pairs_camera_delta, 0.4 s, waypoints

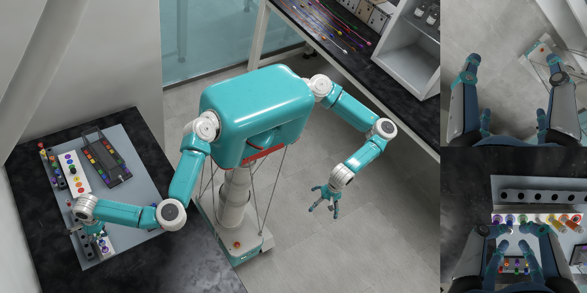R -467 330 1410, -9 60 79, 22 -77 60, 29, tips 0 -21 123, 21 0 123, 0 21 123, -21 0 123. L 438 237 1559, -9 61 79, -86 34 -37, 126, tips 0 73 123, 73 0 123, 0 -73 123, -73 0 123. Base. Camera 1483, 9 -61 -79

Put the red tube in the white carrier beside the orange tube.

R: position x=-111 y=-100 z=+49 rotation rx=-0.3 ry=+1.1 rz=+1.5 grip=+1 thumb thumb_x=+0 thumb_y=+0 thumb_z=+0 index index_x=+0 index_y=+0 index_z=+0 middle middle_x=+0 middle_y=+0 middle_z=+0 ring ring_x=+0 ring_y=+0 ring_z=+0 | L: position x=-1 y=+0 z=+0 rotation rx=-0.1 ry=+0.1 rz=-0.1 | base forward=+0 left=+0 turn_left=+0.0
